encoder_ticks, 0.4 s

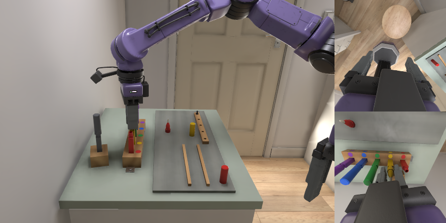R joints 136 47 8 71 -21 -77 -147, 535 -525 102, 0 0 -100, 35 94 0, 25. L joints 142 -4 40 91 -5 -69 67, 475 -7 165, 0 0 -100, 0 -100 0, 94. Torso joints 693. Camera 834 57 421, -54 -74 -40, -82 58 3
3599,2582,2136,2861,1806,1176,371,25,3668,2005,2499,3081,1992,1259,2809,94,693

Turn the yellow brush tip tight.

3587,2622,2196,2861,1751,1145,122,25,3668,2005,2499,3082,1992,1259,2809,94,693
